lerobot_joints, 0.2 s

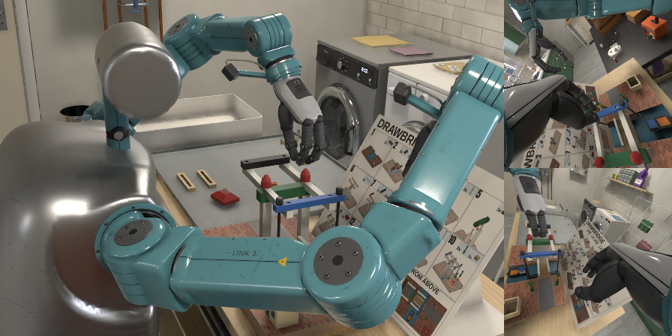R joints 122 55 -66 77 122 -97 -1, 507 -275 292, -27 27 -93, 71 71 0, 32, tips 15 23 124, 21 70 125, 4 70 125. L joints 141 17 -87 95 118 -64 9, 428 -65 259, 4 4 -100, -28 96 3, 6, tips 15 -35 124, 21 -54 125, 4 -58 126. Torso joints 182. Base. Camera -45 -976 673, 36 85 -39, 92 -38 1
{"right_j1.pos": 122.2, "right_j2.pos": 55.3, "right_j3.pos": -66.3, "right_j4.pos": 76.7, "right_j5.pos": 122.0, "right_j6.pos": -96.7, "right_j7.pos": -0.7, "right_grip.pos": 33, "right_thumb_x.pos": 15.3, "right_thumb_y.pos": 23.3, "right_thumb_z.pos": 124.4, "right_index_x.pos": 20.9, "right_index_y.pos": 70.5, "right_index_z.pos": 125.2, "right_middle_x.pos": 4.3, "right_middle_y.pos": 70.0, "right_middle_z.pos": 125.3, "left_j1.pos": 140.9, "left_j2.pos": 16.5, "left_j3.pos": -87.2, "left_j4.pos": 95.0, "left_j5.pos": 118.2, "left_j6.pos": -64.4, "left_j7.pos": 9.1, "left_grip.pos": 6, "left_thumb_x.pos": 15.0, "left_thumb_y.pos": -35.2, "left_thumb_z.pos": 124.2, "left_index_x.pos": 20.7, "left_index_y.pos": -54.3, "left_index_z.pos": 124.8, "left_middle_x.pos": 4.0, "left_middle_y.pos": -57.9, "left_middle_z.pos": 125.9, "t1.pos": 181.6, "forward.pos": 0.0, "left.pos": 0.0, "turn_left.pos": 0.0}

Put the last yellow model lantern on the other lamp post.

{"right_j1.pos": 122.3, "right_j2.pos": 55.3, "right_j3.pos": -66.3, "right_j4.pos": 76.8, "right_j5.pos": 122.1, "right_j6.pos": -96.8, "right_j7.pos": -0.6, "right_grip.pos": 33, "right_thumb_x.pos": 15.4, "right_thumb_y.pos": 23.8, "right_thumb_z.pos": 124.4, "right_index_x.pos": 20.9, "right_index_y.pos": 69.8, "right_index_z.pos": 125.1, "right_middle_x.pos": 4.4, "right_middle_y.pos": 69.9, "right_middle_z.pos": 125.3, "left_j1.pos": 139.6, "left_j2.pos": 8.3, "left_j3.pos": -83.9, "left_j4.pos": 88.4, "left_j5.pos": 120.7, "left_j6.pos": -65.3, "left_j7.pos": 2.4, "left_grip.pos": 0, "left_thumb_x.pos": 14.0, "left_thumb_y.pos": -45.9, "left_thumb_z.pos": 120.6, "left_index_x.pos": 21.0, "left_index_y.pos": -50.9, "left_index_z.pos": 123.8, "left_middle_x.pos": 4.9, "left_middle_y.pos": -49.6, "left_middle_z.pos": 121.9, "t1.pos": 181.1, "forward.pos": -0.2, "left.pos": -0.1, "turn_left.pos": 0.0}
